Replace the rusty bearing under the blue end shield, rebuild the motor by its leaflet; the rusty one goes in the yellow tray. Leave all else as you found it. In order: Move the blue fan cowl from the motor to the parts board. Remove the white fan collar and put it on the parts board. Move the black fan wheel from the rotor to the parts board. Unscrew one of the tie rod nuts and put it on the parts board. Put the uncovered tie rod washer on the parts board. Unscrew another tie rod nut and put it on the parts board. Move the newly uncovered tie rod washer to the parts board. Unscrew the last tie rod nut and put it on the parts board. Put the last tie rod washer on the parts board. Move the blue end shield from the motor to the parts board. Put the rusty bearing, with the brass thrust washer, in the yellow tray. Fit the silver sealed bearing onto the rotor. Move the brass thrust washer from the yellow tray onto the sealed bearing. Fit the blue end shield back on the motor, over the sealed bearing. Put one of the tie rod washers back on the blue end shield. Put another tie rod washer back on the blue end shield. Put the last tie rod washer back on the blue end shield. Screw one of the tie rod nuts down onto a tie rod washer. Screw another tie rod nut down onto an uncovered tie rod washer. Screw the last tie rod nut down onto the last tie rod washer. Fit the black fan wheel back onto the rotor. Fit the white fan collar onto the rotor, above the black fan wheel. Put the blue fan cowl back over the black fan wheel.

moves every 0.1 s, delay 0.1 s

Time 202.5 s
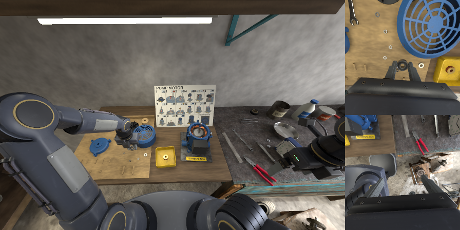C546 R596602286500600500600500504104e601562210 L446658339500600500600500501031e427542289

L543469505500508500500
L545472506500509500500
L547474505500509500500
L547473505500509499500
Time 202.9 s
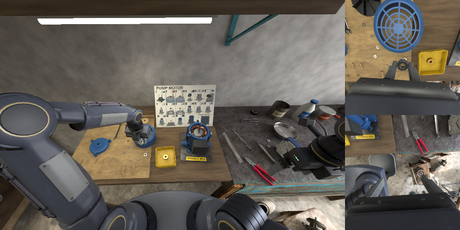C546 R596602286500600500600500504104e600562210 L464646341500600501599501489031e432540287

L546474505500509499500
L546474505500509500500
L547474505500509500500
L547473506500509500500
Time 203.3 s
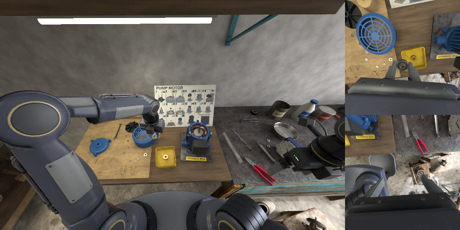C546 R596602286500600500600500504104e600562210 L484635344500600500597500476031e439540290

L545474506500509500500
L545474505500509499500
L546473505500509499500
L547473505500509500500
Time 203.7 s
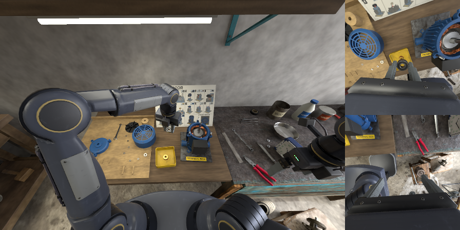C546 R596602286500600500600500504104e600562210 L503624346500600500593500464031e449541295

L546474505500509500500
L546475505500509500500
L547480505500509499500
L548486505501509499500
